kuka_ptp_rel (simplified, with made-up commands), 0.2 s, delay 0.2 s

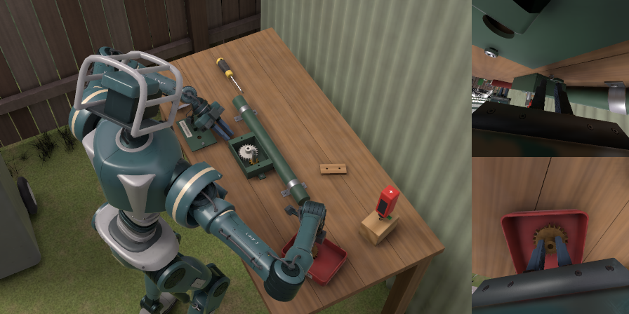R joints 99 98 -124 121 -105 70 -78, 284 -435 32, 0 0 -100, 97 23 0, 21. L joints 73 48 -107 100 -52 20 -67, 451 73 29, 16 -78 -60, 98 20 0, 17. Torso joints 439. Base. Camera -491 -907 1678, 43 43 -80, 68 -73 -3

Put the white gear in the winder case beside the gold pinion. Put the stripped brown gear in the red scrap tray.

R: GRIP(0.0)
L: PTP_REL {A1 -0.73, A2 -0.40, A3 0.16, A4 -0.38, A5 -0.16, A6 -0.62, A7 -0.18}
